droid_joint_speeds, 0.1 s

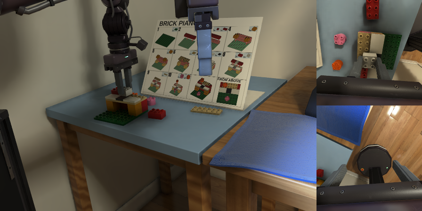R joints 4 -3 -42 99 2 -104 40, 373 44 1008, 0 0 -100, 0 -100 0, 110. L joints 23 85 -105 103 -9 -18 -114, 122 431 843, 0 0 -100, -47 -88 0, 30. Torso joints 944. Base. Camera 360 -494 1129, -13 93 -35, 99 11 -9

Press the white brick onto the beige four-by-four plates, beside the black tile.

[0.00, 0.00, 0.00, 0.01, 0.00, 0.00, 0.00, 0.00, 0.03, 0.03, 0.04, -0.10, -0.06, 0.13, -0.02, 1.00, 0.000, 0.000, 0.000, 0.00]
